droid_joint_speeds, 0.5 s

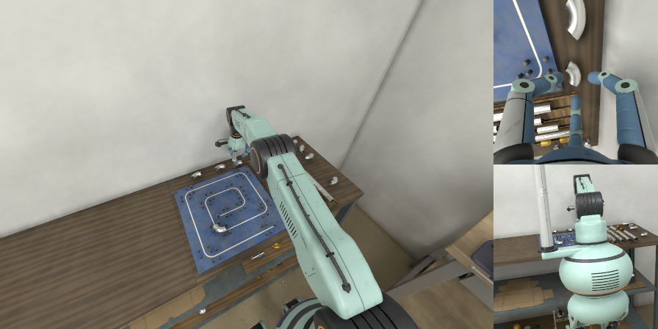R joints 8 66 35 1 65 29, 702 -108 863, 10 -2 -99, 79 -61 9, 45, tips 0 -30 147, 26 15 147, -27 15 147. Torso joints 276. Base. Camera 44 173 1529, 63 -32 -71, -45 -89 0

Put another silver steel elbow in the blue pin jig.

[0.00, 0.04, -0.01, -0.01, -0.03, 0.44, 0.69, 0.000, 0.000, 0.000, 0.000, 0.000, 0.000, 0.000, 0.000, 0.000, 0.000, 0.000, 0.000, 0.000]
